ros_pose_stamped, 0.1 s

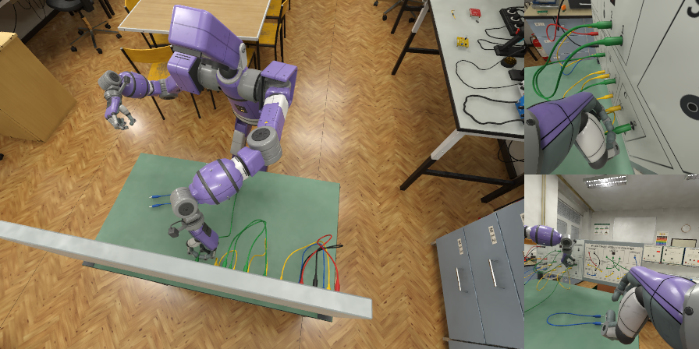R 377 -345 232, 22 62 -75, 88 20 42, 9, tips 18 30 106, 18 65 108, 6 43 74, -10 40 66. L 717 181 197, 56 -26 -79, 19 -88 43, 0, tips 18 -37 106, 19 -53 108, 6 -44 71, -10 -41 62. Base. Camera 765 467 1018, -43 -23 -87, -40 91 -4
right_pose: {position: {x: 0.3773, y: -0.3448, z: 0.2316}, orientation: {x: -0.532, y: -0.769, z: -0.340, w: 0.095}}
right_gripper: {position: 0.0092}
right_thumb: {thumb_x: 0.0176, thumb_y: 0.0297, thumb_z: 0.1062}
right_index: {index_x: 0.0177, index_y: 0.0646, index_z: 0.1076}
right_middle: {middle_x: 0.0063, middle_y: 0.0433, middle_z: 0.0738}
right_ring: {ring_x: -0.0101, ring_y: 0.0405, ring_z: 0.0657}
left_pose: {position: {x: 0.7166, y: 0.1813, z: 0.1966}, orientation: {x: 0.932, y: 0.155, z: 0.270, w: 0.183}}
left_gripper: {position: 0.0000}
left_thumb: {thumb_x: 0.0178, thumb_y: -0.0368, thumb_z: 0.1058}
left_index: {index_x: 0.0193, index_y: -0.0527, index_z: 0.1081}
left_middle: {middle_x: 0.0060, middle_y: -0.0435, middle_z: 0.0706}
left_ring: {ring_x: -0.0104, ring_y: -0.0406, ring_z: 0.0625}
base: {forward: 0.0000, left: 0.0000, turn_left: 0.000}

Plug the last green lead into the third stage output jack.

right_pose: {position: {x: 0.3776, y: -0.3448, z: 0.2314}, orientation: {x: -0.532, y: -0.769, z: -0.340, w: 0.095}}
right_gripper: {position: 0.0090}
right_thumb: {thumb_x: 0.0176, thumb_y: 0.0299, thumb_z: 0.1062}
right_index: {index_x: 0.0178, index_y: 0.0647, index_z: 0.1076}
right_middle: {middle_x: 0.0063, middle_y: 0.0434, middle_z: 0.0740}
right_ring: {ring_x: -0.0102, ring_y: 0.0405, ring_z: 0.0658}
left_pose: {position: {x: 0.7236, y: 0.1823, z: 0.1966}, orientation: {x: 0.932, y: 0.155, z: 0.270, w: 0.183}}
left_thumb: {thumb_x: 0.0195, thumb_y: -0.0526, thumb_z: 0.0958}
left_index: {index_x: 0.0230, index_y: -0.0367, index_z: 0.0968}
left_middle: {middle_x: 0.0060, middle_y: -0.0435, middle_z: 0.0676}
left_ring: {ring_x: -0.0104, ring_y: -0.0406, ring_z: 0.0600}
base: {forward: -0.0001, left: 0.0000, turn_left: 0.000}
